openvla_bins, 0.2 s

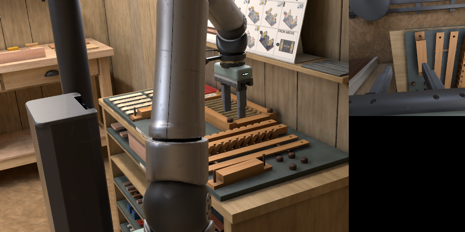R 157 -16 1183, 8 94 32, -44 -26 86, 57. Base. Camera 640, -8 -94 -33

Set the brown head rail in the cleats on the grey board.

133 152 155 130 127 127 133 128 128 128
